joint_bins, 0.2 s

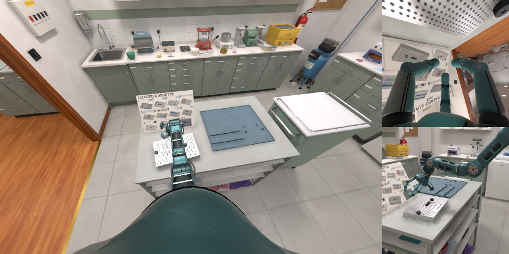R joints -12 31 69 -2 -69 -84, 638 209 127, 31 69 -65, -41 72 56, 31, tips 0 -23 152, 20 12 152, -21 12 152. Torso joints 810. Base. Camera 106 2 840, 63 2 -78, 3 -100 0

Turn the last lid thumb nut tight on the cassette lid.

133 130 125 127 127 63 53 128 128 128 128 128 128 128 128 128 128 128 128 128
